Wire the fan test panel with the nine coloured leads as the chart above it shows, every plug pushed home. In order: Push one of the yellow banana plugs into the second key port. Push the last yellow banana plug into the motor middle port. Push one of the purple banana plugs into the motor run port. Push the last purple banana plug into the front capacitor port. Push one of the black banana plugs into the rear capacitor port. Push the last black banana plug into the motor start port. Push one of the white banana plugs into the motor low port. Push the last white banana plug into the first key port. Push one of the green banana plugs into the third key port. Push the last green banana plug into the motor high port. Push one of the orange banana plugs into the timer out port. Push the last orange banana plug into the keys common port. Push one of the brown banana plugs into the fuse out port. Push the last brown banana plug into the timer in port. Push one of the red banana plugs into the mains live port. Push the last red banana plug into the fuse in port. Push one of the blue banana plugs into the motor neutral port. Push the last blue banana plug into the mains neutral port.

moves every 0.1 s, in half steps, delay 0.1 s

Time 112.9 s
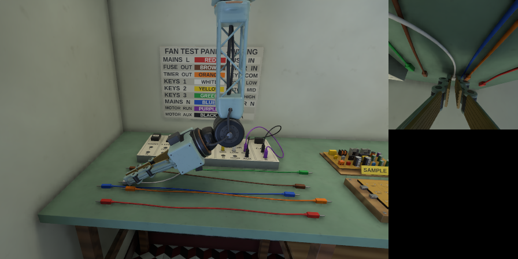C521 R450599395413550502498500400011e525439390

hold
R502484499
R504462498
R517432499508496494500
R530414500517490488500
R546402500521488482500
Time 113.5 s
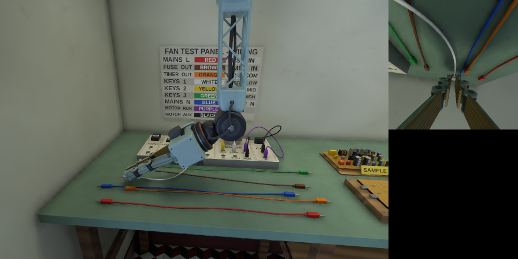C521 R452592395414551503498503400011e526431388

R555400502523486482500
R555402511526484480500
R552404519528484479500
R546408526530484478500
